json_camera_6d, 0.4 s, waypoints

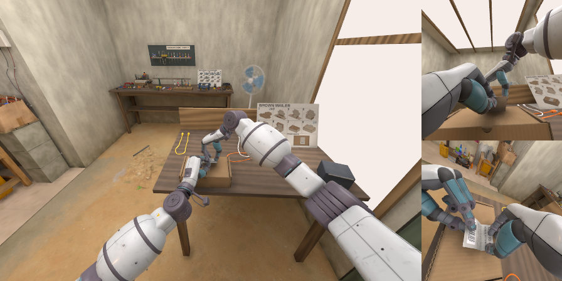R 7 88 808, 5 86 50, -90 -18 40, 23, tips 21 36 154, 29 78 154, 6 80 154. L -16 108 730, 48 -5 87, 22 97 -7, 0, tips 22 -49 152, 25 -64 154, 9 -56 78. Base. Head 0 31. Camera 1413, 0 -85 -52
{"right": {"position": [0.007, 0.088, 0.808], "rotation": [-0.439, 0.474, -0.764, -0.897, -0.182, 0.403], "gripper": 0.023, "thumb": [0.021, 0.036, 0.154], "index": [0.029, 0.078, 0.154], "middle": [0.006, 0.080, 0.154]}, "left": {"position": [-0.016, 0.108, 0.730], "rotation": [0.848, -0.221, -0.481, 0.215, 0.974, -0.067], "gripper": 0.000, "thumb": [0.022, -0.049, 0.152], "index": [0.025, -0.064, 0.154], "middle": [0.009, -0.056, 0.078]}, "base": [0.000, 0.000, 0.000], "head": [0.000, 0.550]}

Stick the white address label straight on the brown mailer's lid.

{"right": {"position": [0.007, 0.095, 0.809], "rotation": [-0.432, 0.515, -0.741, -0.900, -0.191, 0.392], "gripper": 0.024, "thumb": [0.021, 0.036, 0.154], "index": [0.030, 0.082, 0.155], "middle": [0.006, 0.080, 0.154]}, "left": {"position": [-0.017, 0.098, 0.735], "rotation": [0.853, -0.301, -0.427, 0.209, 0.945, -0.249], "gripper": 0.000, "thumb": [0.022, -0.048, 0.152], "index": [0.025, -0.065, 0.154], "middle": [0.009, -0.056, 0.078]}, "base": [0.000, 0.000, -0.001], "head": [0.000, 0.550]}
